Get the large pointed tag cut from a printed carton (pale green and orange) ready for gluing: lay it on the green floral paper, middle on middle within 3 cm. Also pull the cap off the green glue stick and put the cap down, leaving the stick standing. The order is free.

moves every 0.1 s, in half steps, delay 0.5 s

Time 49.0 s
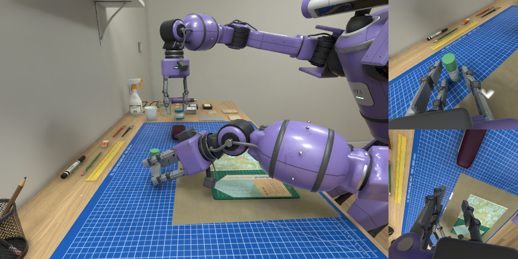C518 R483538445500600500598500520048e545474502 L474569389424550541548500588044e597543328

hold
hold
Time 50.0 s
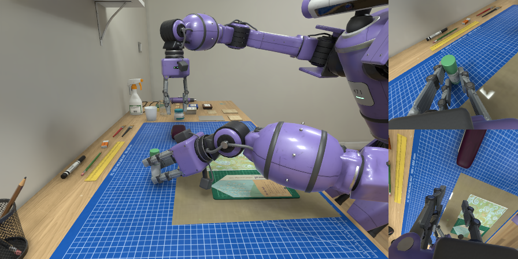C518 R483538445500600500598500520048e545474502 L473570390424550541547500588026e597543329

R513498450500526500500 L534474518
R515498440500532500500 L553484531
R516498436500534500500 L566496540
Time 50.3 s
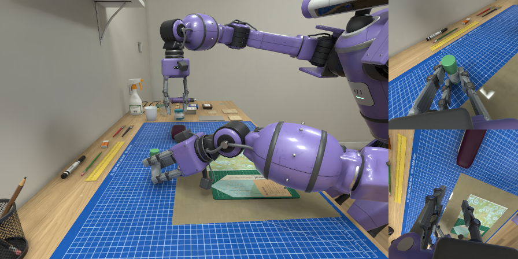C518 R483538444500600500598500520048e545474501 L473570390424550541547500588026e597543329

R517498434500534500500 L565500540
R517498434499534502500 L555500532
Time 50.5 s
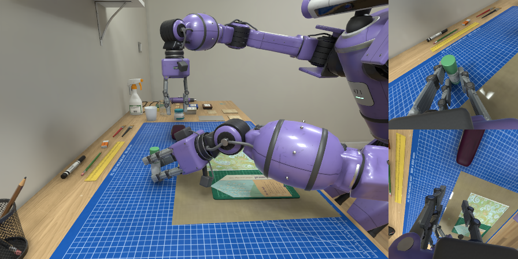C518 R484538442500600500599500515048e545473499 L474568390424550541547500588026e597542328

R517498434499534502500 L538500524
R517498434500532500500 L524500515
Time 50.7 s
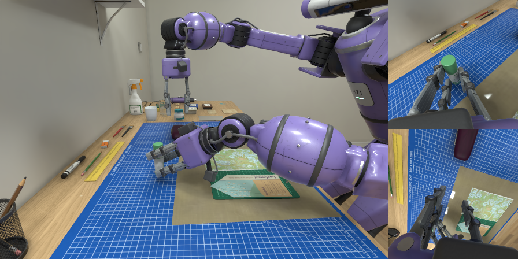C518 R485538436500600500600500504048e544473494 L478565393424550541547500588026e600543327

R516498436500532500500 L513502507
R515502440500530500500
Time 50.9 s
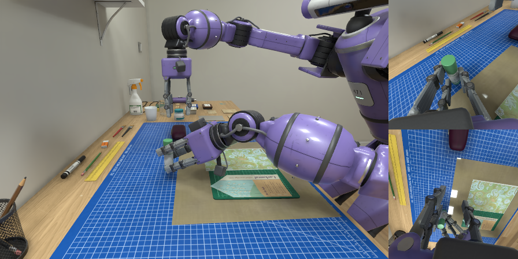C518 R487537428501600500600499491048e544473488 L486564397424550541547500588026e604546327

R511508457500522500500
R506514477500512500500
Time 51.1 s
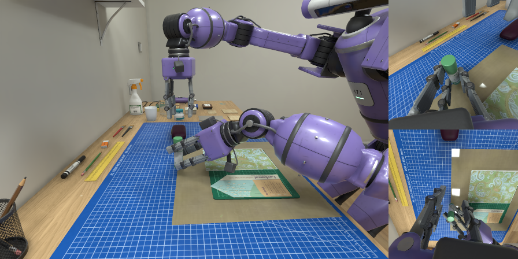C518 R489537421500600500598500478048e545473483 L491564400424550541547500588026e606548327

R503514491
R501510498
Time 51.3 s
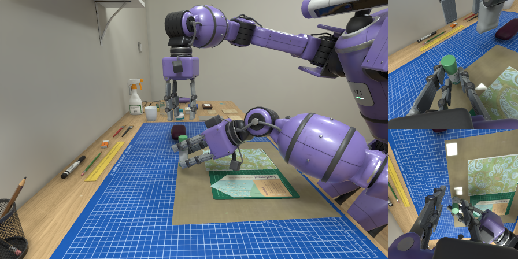C518 R491537414500600500594500466048e545473477 L493565402424550541547500588026e607548327

hold
R500502500
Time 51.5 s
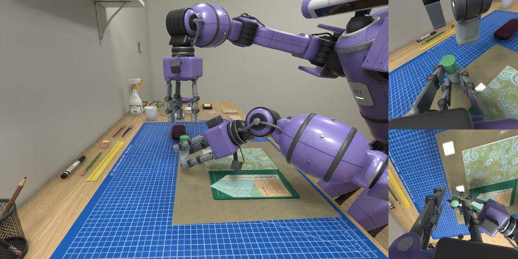C518 R493537408500600501590500456048e546474472 L494565402424550541547500588026e607548327

hold
hold
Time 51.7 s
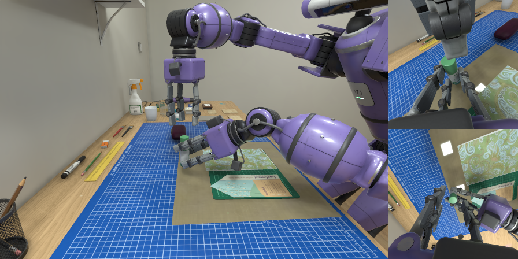C518 R493539406500600501588500453048e546475471 L494565402424550541547500588026e607548327

R500508500 L500500500502500501492
R500518500500502500495
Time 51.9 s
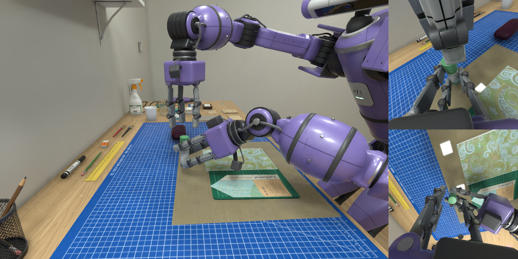C518 R493540406500600501588500453048e546475471 L493565402424550541547500588026e607548327

R502532501 L500500500
R502540501500500500493
R500536500
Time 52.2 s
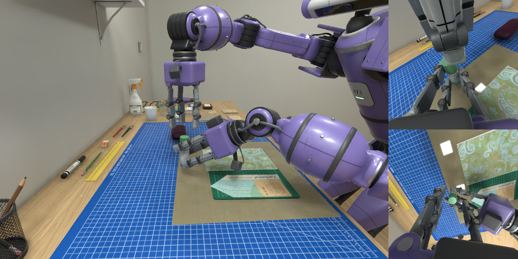C518 R493540406500600500588500453048e546475471 L493565402424550541547500588026e607548327

R500526500
R500518500
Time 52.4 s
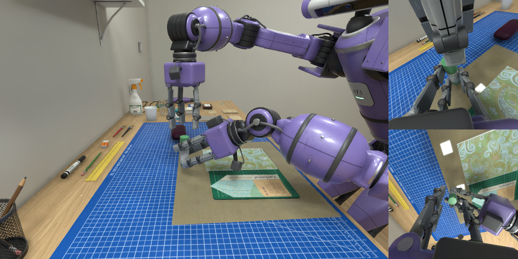C518 R493542406500600500588500452048e546476471 L493565402424550541547500588026e607549327

R500514500
R500508500
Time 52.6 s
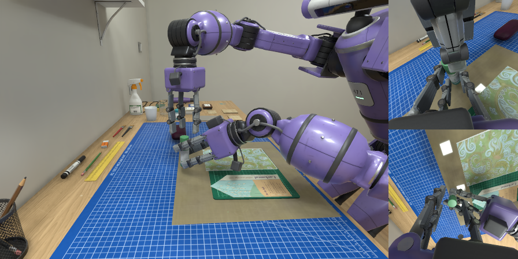C518 R493546406500600501588500452048e546478471 L493565402424550541547500588026e607549327

hold
R500500500
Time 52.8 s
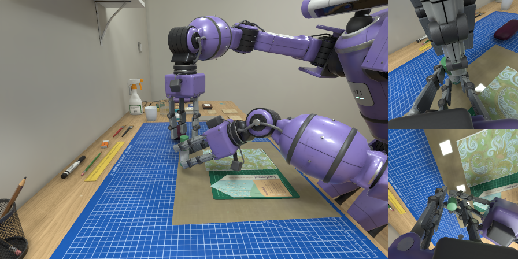C518 R493549406500600501588500452042e545480471 L493565402424550541547500588026e607549327

R500500500500500500474
hold
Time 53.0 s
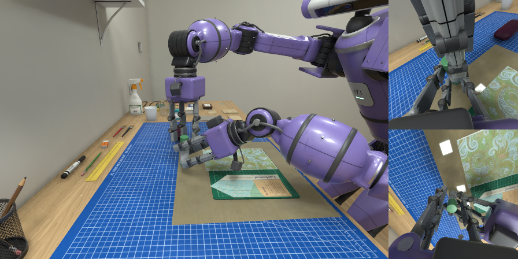C518 R493551406500600501588500452042e545480471 L493565402424550541547500588026e607549327

hold
hold
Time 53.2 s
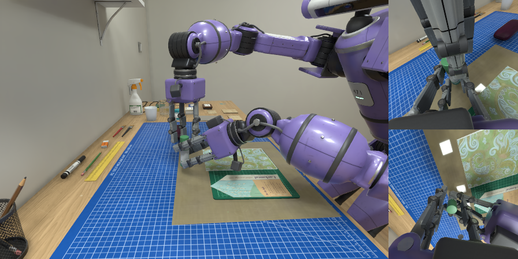C518 R493551406500600501588500452041e545481472 L493565402424550541547500588026e607549327

hold
hold
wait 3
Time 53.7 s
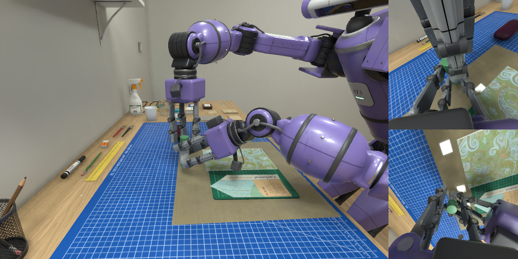C518 R493551406500600501588500452036e545481471 L493565402424550541547500588026e607549327

hold
R500496500
